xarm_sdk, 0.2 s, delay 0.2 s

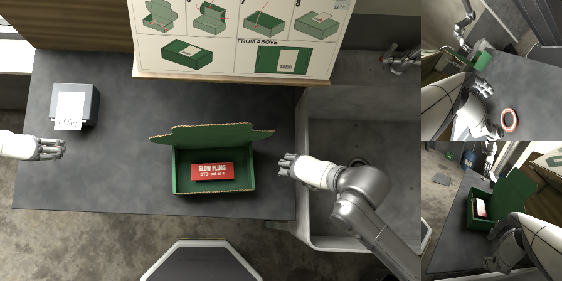R 479 -259 116, 0 0 -100, 50 87 0, 40, tips 14 23 134, 25 79 136, 6 79 135, -11 80 131. L 559 443 70, 25 -12 -96, 17 98 -8, 75, tips 11 -5 134, 25 -96 136, 7 -97 136, -11 -97 132. Base. Camera 381 -25 1079, 20 0 -98, 1 -100 1
right.set_servo_cartesian([479.4, -258.8, 116.1, -179.8, -0.2, 150.1])
right.set_gripper_position(325)
right.move_thumb(14.1, 23.0, 133.7)
right.move_index(25.1, 78.9, 135.6)
right.move_middle(6.3, 78.7, 134.9)
right.move_ring(-10.9, 79.9, 131.1)
left.set_servo_cartesian([559.2, 443.1, 70.0, -175.1, 15.1, 171.7])
left.set_gripper_position(613)
left.move_thumb(11.2, -5.3, 134.2)
left.move_index(25.1, -96.0, 135.8)
left.move_middle(6.7, -96.8, 135.5)
left.move_ring(-11.5, -97.2, 131.7)
base.move(0.0, 0.0, 0.0)

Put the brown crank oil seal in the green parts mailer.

right.set_servo_cartesian([479.0, -258.9, 116.2, -179.9, -0.2, 150.1])
right.set_gripper_position(324)
right.move_thumb(14.2, 23.3, 133.7)
right.move_index(25.1, 78.6, 135.1)
left.set_servo_cartesian([562.3, 450.5, 56.0, -176.1, 14.9, 169.9])
left.move_thumb(11.5, -5.7, 134.2)
left.move_index(25.1, -96.1, 135.8)
left.move_middle(6.8, -96.9, 135.6)
left.move_ring(-11.5, -97.3, 131.7)
